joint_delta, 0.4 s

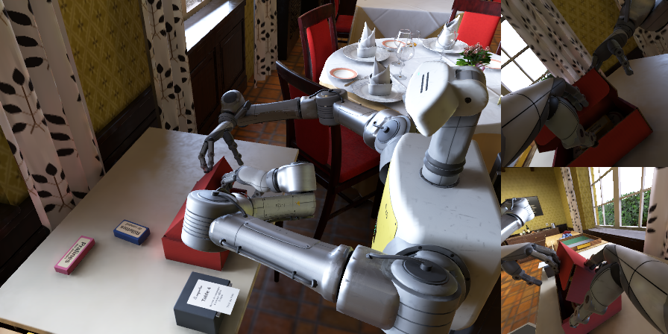R joints 40 68 -49 65 -32 80 133, 580 -356 178, -45 60 -66, 69 70 17, 102, tips 9 -7 134, 24 111 135, 6 112 135, -11 109 131. L joints 93 3 -100 110 24 -99 124, 504 -241 163, 43 -9 -90, -88 18 -44, 55, tips 13 -15 134, 25 -86 136, 7 -86 136, -11 -87 132. Torso joints 712. Camera 241 650 953, 20 -78 -60, -97 -24 -1

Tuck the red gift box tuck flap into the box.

R474503510532478483438499t500500500i500502499m501497500r500500500 L477470446483452481541501t500500500i500500499m500498500r500499500 T502
